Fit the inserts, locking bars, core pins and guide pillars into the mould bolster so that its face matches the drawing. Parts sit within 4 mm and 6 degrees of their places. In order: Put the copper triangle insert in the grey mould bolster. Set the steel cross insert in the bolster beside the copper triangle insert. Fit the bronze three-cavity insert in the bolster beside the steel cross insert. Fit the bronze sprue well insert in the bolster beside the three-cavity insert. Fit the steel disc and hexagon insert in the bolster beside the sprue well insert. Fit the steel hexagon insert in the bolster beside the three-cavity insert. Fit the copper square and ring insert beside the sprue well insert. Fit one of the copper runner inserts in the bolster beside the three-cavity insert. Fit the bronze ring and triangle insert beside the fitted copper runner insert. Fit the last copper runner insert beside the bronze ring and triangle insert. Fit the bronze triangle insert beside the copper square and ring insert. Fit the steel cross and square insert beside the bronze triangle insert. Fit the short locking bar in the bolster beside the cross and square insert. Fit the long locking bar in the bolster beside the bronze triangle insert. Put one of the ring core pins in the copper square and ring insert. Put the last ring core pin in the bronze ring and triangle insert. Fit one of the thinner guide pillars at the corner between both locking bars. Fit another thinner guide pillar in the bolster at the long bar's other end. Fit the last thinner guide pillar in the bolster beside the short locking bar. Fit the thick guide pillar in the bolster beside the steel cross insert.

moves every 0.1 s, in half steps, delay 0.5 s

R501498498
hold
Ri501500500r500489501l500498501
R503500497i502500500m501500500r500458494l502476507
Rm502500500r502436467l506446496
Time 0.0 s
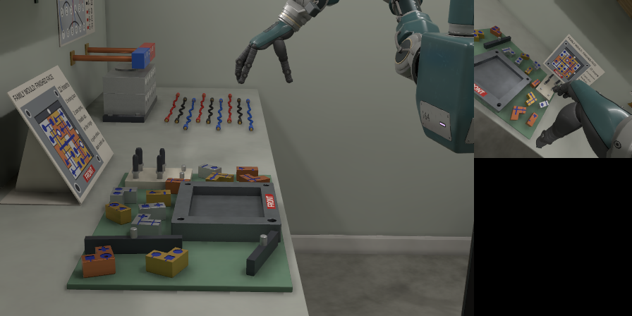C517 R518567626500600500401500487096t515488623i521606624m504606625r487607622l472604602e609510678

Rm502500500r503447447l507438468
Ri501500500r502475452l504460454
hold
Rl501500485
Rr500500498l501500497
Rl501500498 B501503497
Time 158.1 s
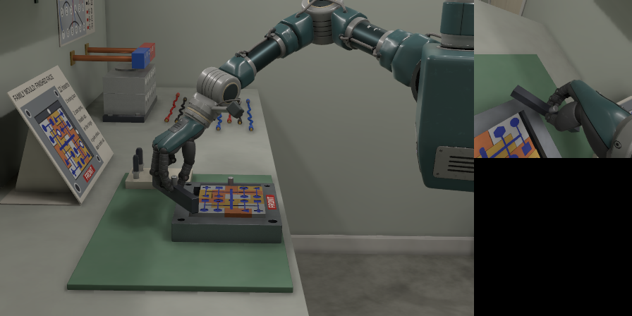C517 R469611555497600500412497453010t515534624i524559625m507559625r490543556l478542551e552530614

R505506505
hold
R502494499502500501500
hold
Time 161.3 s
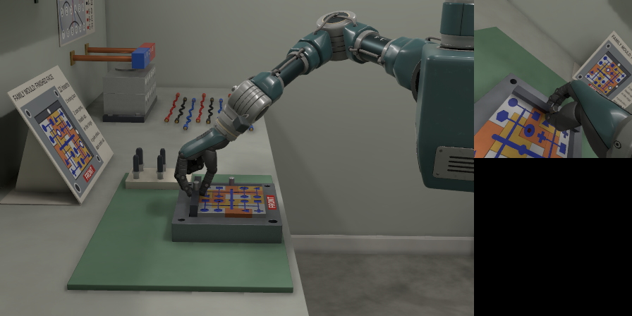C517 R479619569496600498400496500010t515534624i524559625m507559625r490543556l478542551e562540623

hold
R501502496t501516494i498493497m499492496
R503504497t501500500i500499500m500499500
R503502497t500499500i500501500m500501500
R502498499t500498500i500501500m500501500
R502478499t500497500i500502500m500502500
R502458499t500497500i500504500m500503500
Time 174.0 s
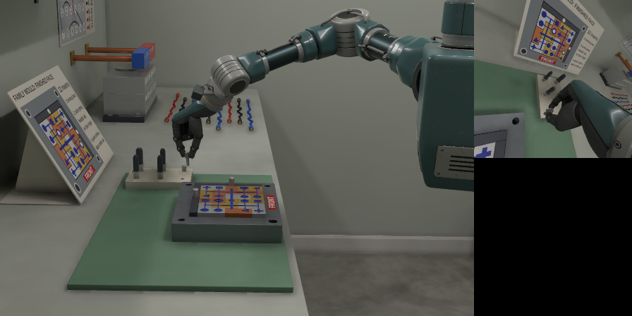C517 R473610608499600501416499554000t515535624i516557625m506544563r490542556l478541552e569538626

R543508389501508498500e440492463
R534516414501506498500
R522520442500504500500
R512514472
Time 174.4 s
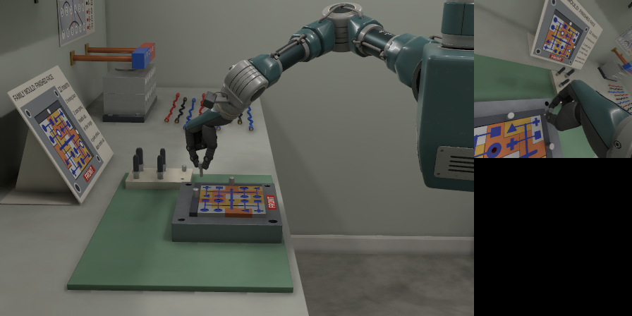C517 R482609585498600501420498560001t515535624i516557625m507545563r490543556l478542551e564535623

hold
hold
hold
hold
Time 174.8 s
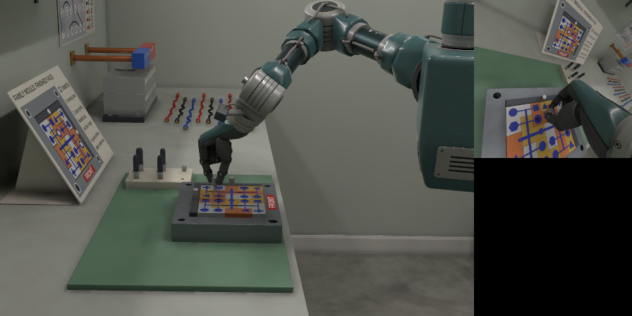C517 R490611565499600501423499564001t515535624i516557625m507545563r490543556l478542551e552534615

hold
R505502497501502504500
R509506498502502507500
R509508498503500505500
R504506499
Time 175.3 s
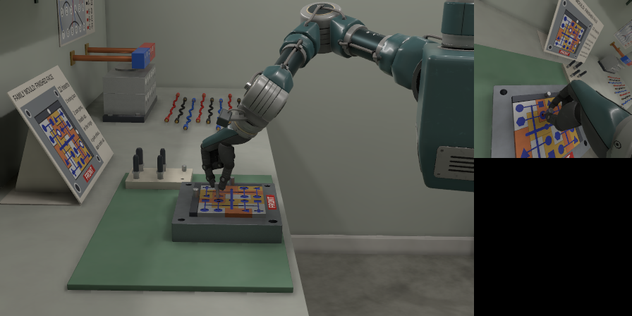C517 R491613563499600500423499564001t515535624i516557625m507545563r490543556l478542551e550535614

R501504496
R501504496
R501504496
R502506499
R502506499
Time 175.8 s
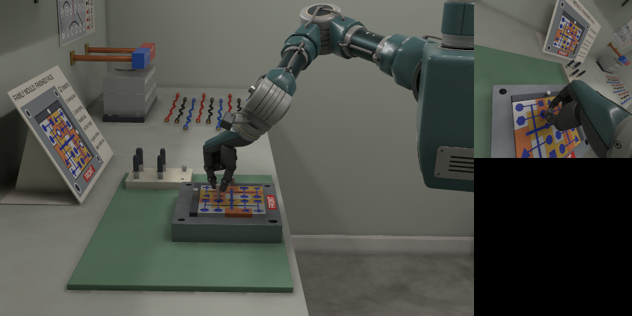C517 R491614563496600501424496565001t515535624i516557625m507545563r490543556l478542551e550536614

R502508499
R501508498
R501508498
R501508498
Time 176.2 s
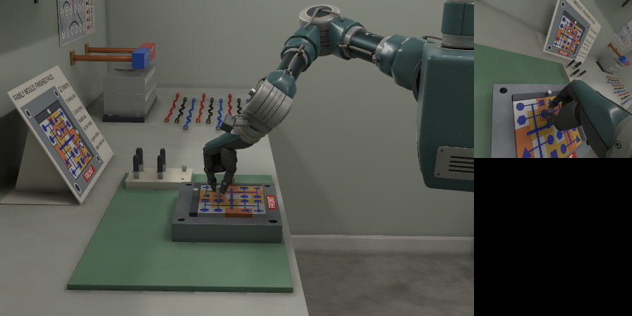C517 R491615563495600502424495565001t515535624i516557625m507545563r490543556l478542551e549537614

R501510496
R501510496
R502508499
R502504499
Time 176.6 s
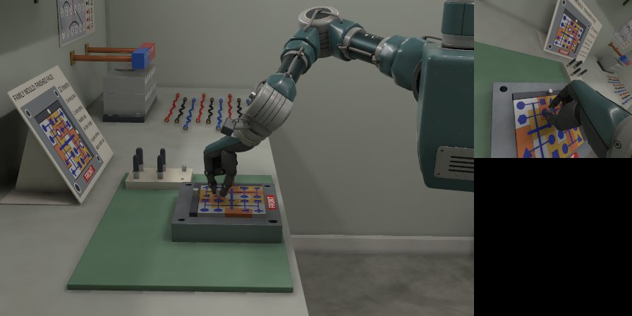C517 R492617563495600501424496565001t515535624i516557625m507545563r490543556l478542551e549537614

hold
R501498498
hold
hold
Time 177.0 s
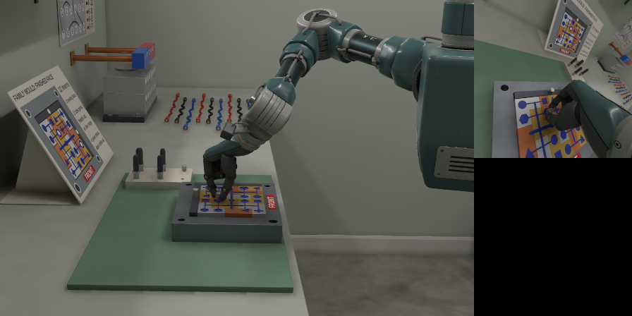C517 R491619563495600502424496565001t515535624i516557625m507545563r490543556l478542551e548539614

hold
hold
hold
hold
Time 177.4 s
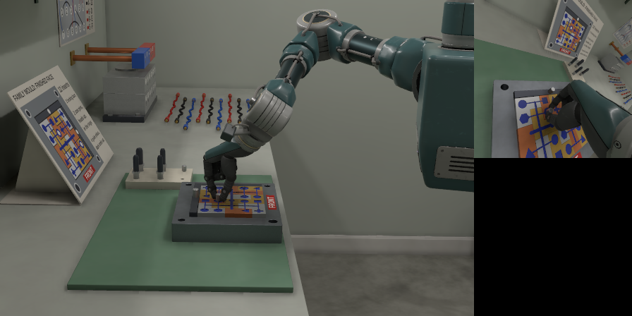C517 R491619563495600501424496565001t515535624i516557625m507545563r490543556l478542551e548539614

Rt501507498i501494498
Rt500501500i500499500
Rt500499500i500501500
Rt500498500i500501500
Rt500498500i500502500
Rt500498500i499503500
Rt500492500i499508500m500499503r500498502l500499502
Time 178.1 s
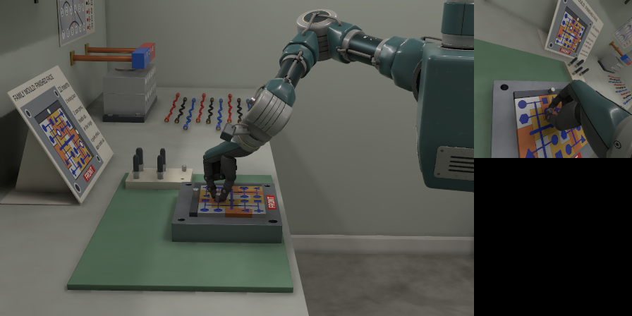C517 R491619563495600502424496565001t515535624i516557625m507545563r490543556l478542551e548539614

Rt500493500m500500504r500499504l500499503
Rm500499508r500498507l501497504
Rr500499506l501498505
Rm500501504r500500504l500500503
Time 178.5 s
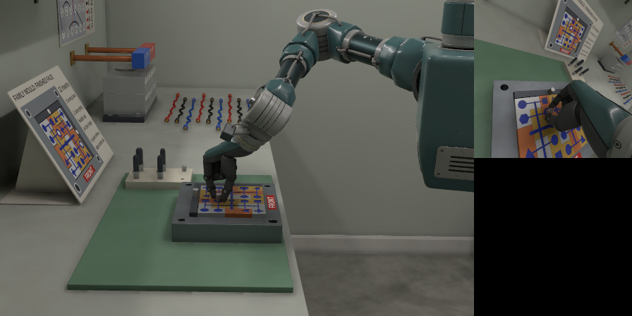C517 R491619563495600502424496565004t515533624i516559626m507545563r490543556l478542551e548539614

Rm500500502r500500502l500500503
Rm500499503r500500502
Rm500499503l501499502
R502492499r500500502
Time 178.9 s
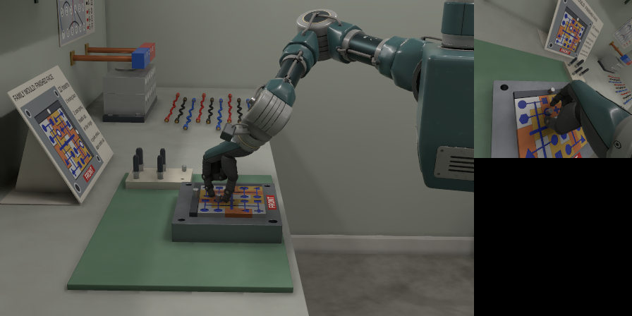C517 R491619563495600502424496565014t515526624i515567626m507544567r490542559l478540554e548539614

R502472499r500499501l500500501
R496458515500498500500
R483460555500496500500
R472474594501494498500t500501500e572490547
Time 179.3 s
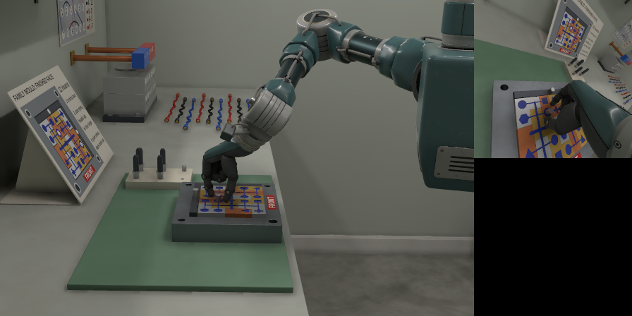C517 R491619563495600502424496565014t515526624i515567626m507543573r490541564l478539558e548539614

R466488615501492498500e573498543
R464494617500490500500e570502538
R464496617500490500500
R464498617500492500500
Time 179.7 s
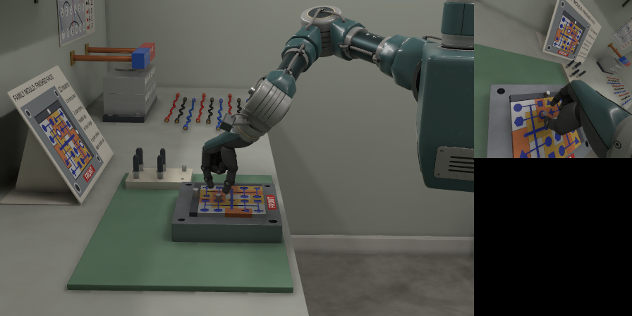C517 R491613565496600502423496564015t515526624i515567626m507543574r490540566l478539559e551537615

R463498618501492498500
R463498618501492498500e524508511
R463500618500492500500e513504506
R466508615500492500500
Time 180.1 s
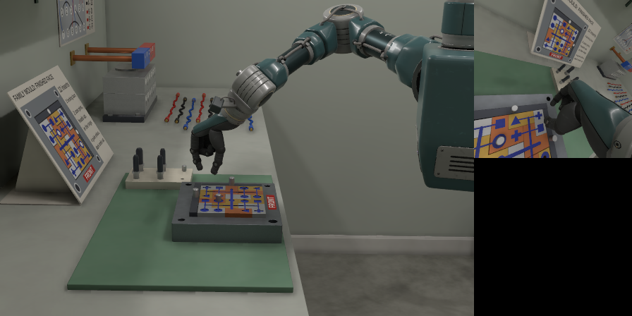C517 R483611589497600501420497559014t515527624i515567626m507543574r490540566l478539559e565536623

R468524607500492500500
R474538586502494501500
R484546552502496501500
R493540519
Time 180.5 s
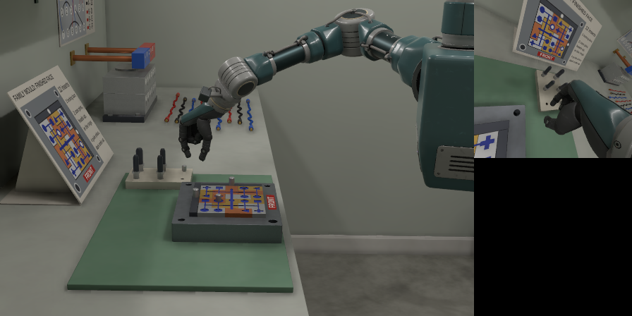C517 R475611617499600500416499554014t515527624i515567626m507543574r490540566l478539559e573538627

R499520502
R501504496
hold
hold
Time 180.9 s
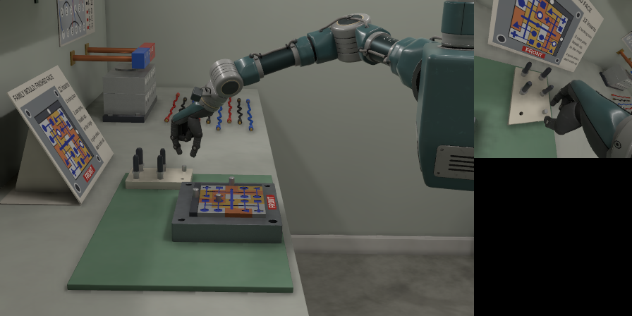C517 R470617635500600500414499550014t515527624i515567626m507543574r490540566l478539559e571541627

hold
hold
hold
hold
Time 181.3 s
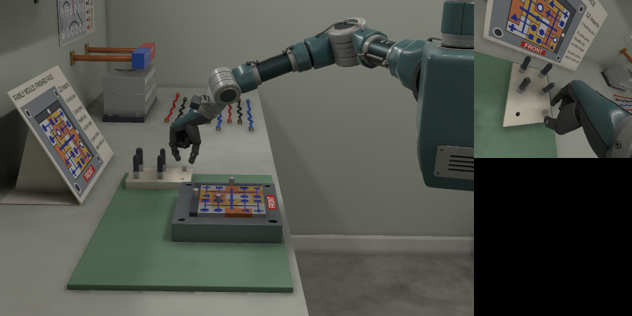C517 R469621636499600501413499550014t515527624i515567626m507543574r490540566l478539559e570544627

R502496494
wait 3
R501520498t500504500i500494500e491502495
R498536499t500505500
R498530499i501493500
R501510498t500504500i501493500
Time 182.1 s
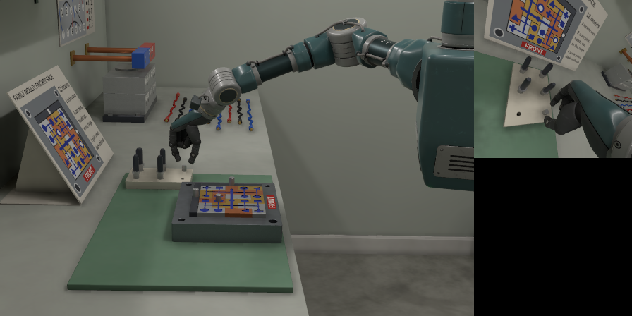C517 R469621636499600501413499550014t515527624i515567626m507543574r490540566l478539559e569544627

Rt500504500i501493500
Rt500504500i501493500
Rt500502500
Rt500504499i501493498
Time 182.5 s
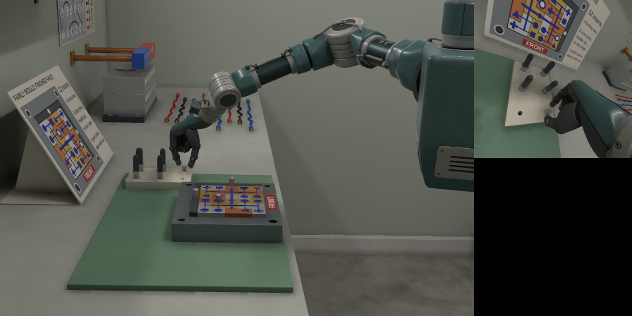C517 R469625636499600501413499550009t515529624i515563626m507543574r490540566l478539559e568545626

Rt501508497i502490495m500500498r500501498l501501498
Rt501512496i502487495m500500497r500500497
Ri502488495m500500497l501501497
Rt501513496m500500497r500500497
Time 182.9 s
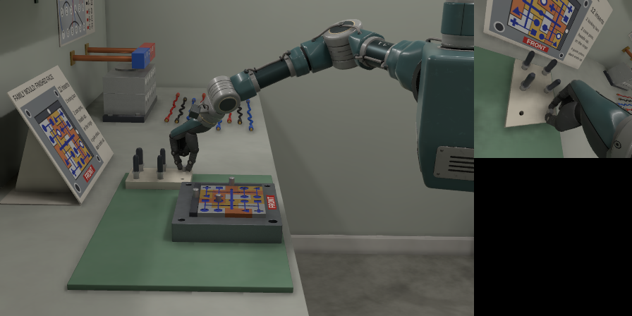C517 R468626636499600501413499550002t515533625i516557627m507543574r490540566l478539559e567545626

Ri502487496m500500497r500500497l500500498
Rm500500497l500500498
Rt502512497m500500497r500500497l500500498
hold
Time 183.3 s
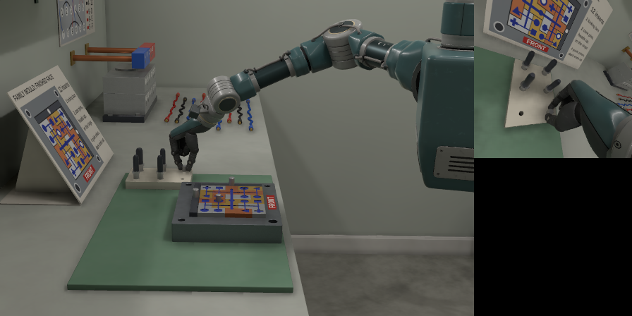C517 R468627636499600501413499550001t515533624i517555626m507543572r490541564l479540558e567545626

R502494499i502487495m500500497r500501497l500501498
R502474499
R504450495m500500497l500501498
R511420484500496500500m500501498r499501498
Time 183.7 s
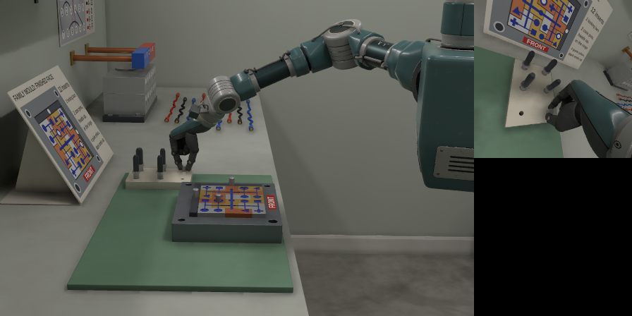C517 R468627636499600501413499550001t514534624i517556626m507544569r490540561l479540555e567545626

R521406469500492500500
R538420444500484500500e546472513
R555448422500478500500e558478514
R565478408501474498500t503512496m500501499r500502499l500501499
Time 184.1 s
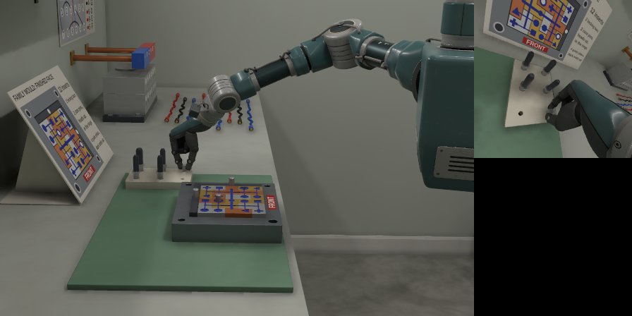C517 R468625636499600501413499550001t515534624i517555626m507544565r491541558l479541553e568545626

R568492405501474498500
R568500405499474498500
R566502404498472499500
R566502402498472499500
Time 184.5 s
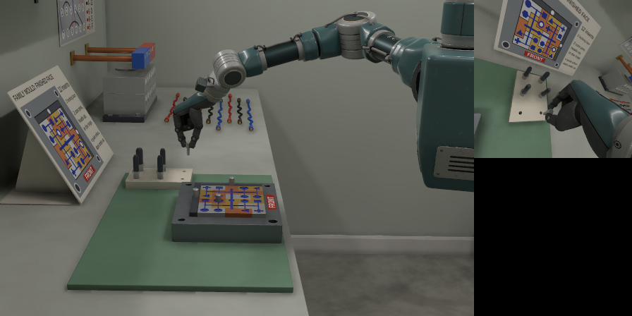C517 R472608631499600501411499545001t515534624i517555626m507545563r490542556l478541551e576539628

R566502404500472500500e536506506
R565508406500474500500
R559520413498476499500
R544532438499482498500
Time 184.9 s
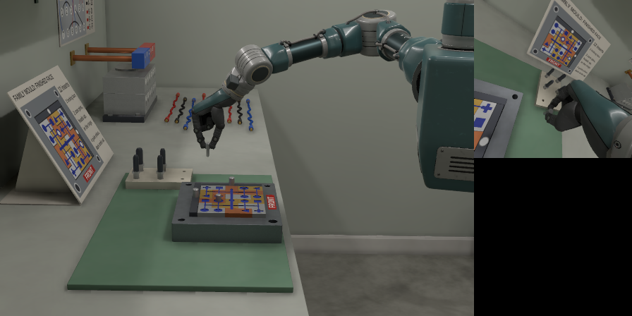C517 R485605612499600501404499528002t515534624i517555626m507545562r490543555l478542551e587539631

R525536463499490498500
R511526482
R504510493500498500500
hold
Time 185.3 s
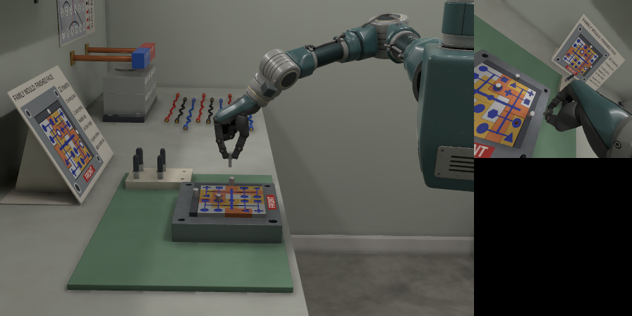C517 R499606593498600501400498509002t515534624i517555626m507546562r490543555l478542551e594541632

hold
hold
Rt504512496
hold
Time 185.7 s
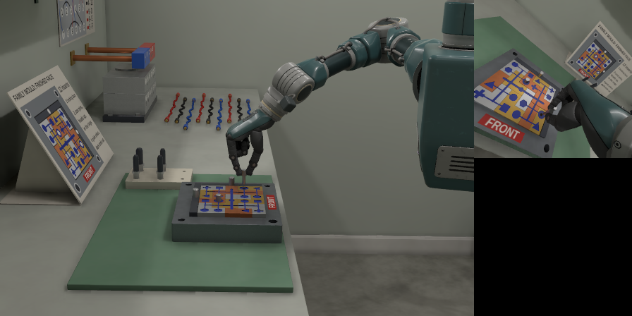C517 R505613584500600500400500500002t515534624i517555626m507546562r490543555l478542551e594543633

hold
R501500498
Rt500510497i500490496
Rt500506499i500493498m500499501r500500501l500499501
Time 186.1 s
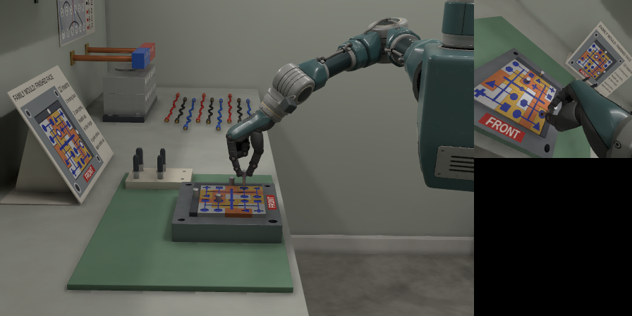C517 R505613584499600500400499500002t515534624i517555626m507546562r490543555l478542551e594543633

Rt499505499i500494498m500499502r500499502l501499502
Rm500499503r500499503
R501500498501500502500l501499502
R503504497505502504500t499506498m500500502
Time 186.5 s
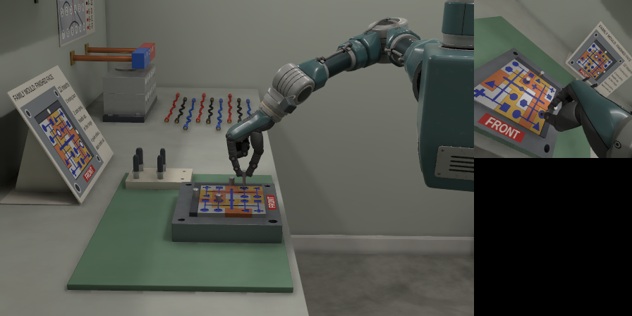C517 R505613584499600500400499500002t518534624i517555626m507546562r490543555l478542551e594543633

R504506495505502504500
R504506495
R501506496502500501500
hold
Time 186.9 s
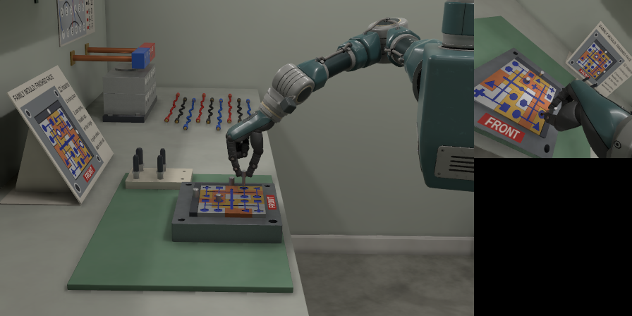C517 R505613584499600500400499500002t517533625i516556626m507544565r490542558l478541552e594543633

R501504498
R502504499
R503506497
R503498497t499507498i501492497
